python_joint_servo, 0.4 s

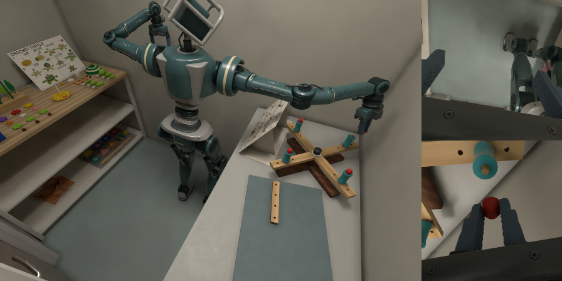R joints 84 101 -77 46 -108 91 -109, 133 -834 225, -14 -20 -97, 79 -61 1, 21. L joints 156 85 -121 125 -65 115 -136, 284 362 351, 1 1 -100, -1 -100 -1, 110. Torso joints 432. Base. Camera -790 -522 865, 63 31 -71, 44 -90 0
right.servo_j([1.473, 1.768, -1.341, 0.807, -1.882, 1.597, -1.896])
right.gripper.move(0.021)
left.servo_j([2.731, 1.476, -2.118, 2.178, -1.127, 2.003, -2.380])
left.gripper.move(0.110)
torso.move(0.432)
base.move(0.000, 0.000, 0.000)

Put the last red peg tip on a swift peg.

right.servo_j([1.462, 1.777, -1.435, 0.810, -1.804, 1.527, -1.877])
right.gripper.move(0.012)
